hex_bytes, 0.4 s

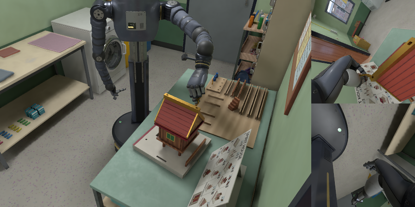R -298 1264 1755, 65 39 65, -66 71 24, 96, tips 15 -12 123, 21 106 124, 4 106 125, -13 107 122, -28 104 102. L 188 634 825, 23 94 -25, 62 6 79, 0, tips 15 -39 125, 16 -55 126, 6 -45 63, -10 -43 56, -22 -41 51. Base. Camera 1821, 1 62 78, 100 -1 0

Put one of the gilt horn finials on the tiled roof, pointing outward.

8008008008008008000008008008008008008008008008008008008008008008007FD80E8137FD7D57C6FFF800800800800800800800800800800800800800800800800800800
